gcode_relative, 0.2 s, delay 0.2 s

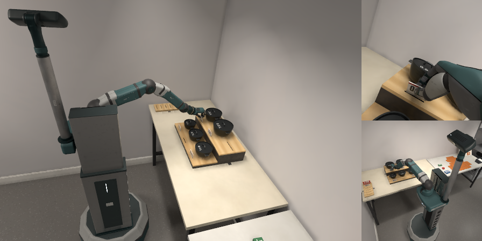R 258 -770 142, 27 -35 -90, -4 -94 35, 0, tips 15 40 124, 21 53 125, 5 54 125. Base. Camera -1151 -130 1151, 78 -26 -57, -27 -96 7

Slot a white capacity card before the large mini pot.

G91 G1 X0.9 Y3.2 Z-1.5
